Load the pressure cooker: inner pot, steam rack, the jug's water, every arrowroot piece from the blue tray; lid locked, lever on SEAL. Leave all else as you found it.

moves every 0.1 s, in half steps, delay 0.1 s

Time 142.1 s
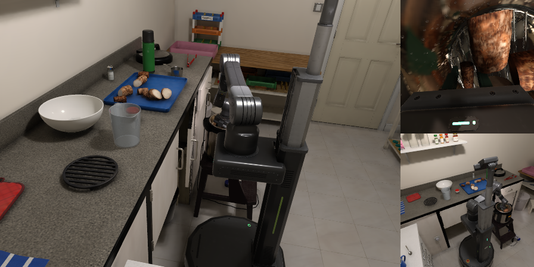C530 R549752688480598509587522456038e549614637

R506448496
R506418496
R504398496500500498500
R502386498500496496500
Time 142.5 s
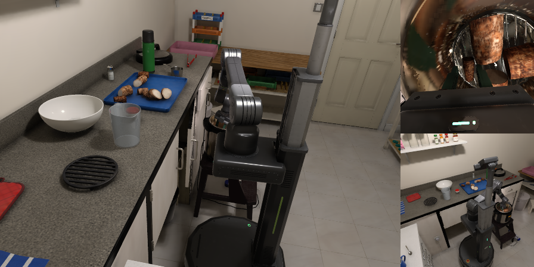C530 R550739687480598510587522456038e550599633

R504384498496492492540
R508390496492486484540
R510400494490478476540
R510424496490478476540
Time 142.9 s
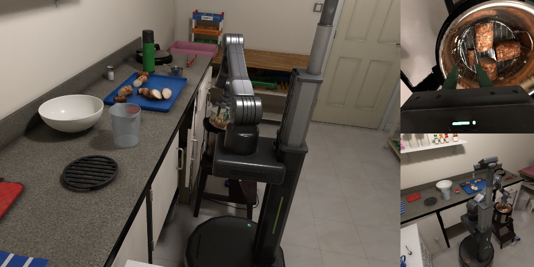C530 R551714687489599505592512463046e548582626

R508450498492484482540
R504476498496492490522
R500492498
hold
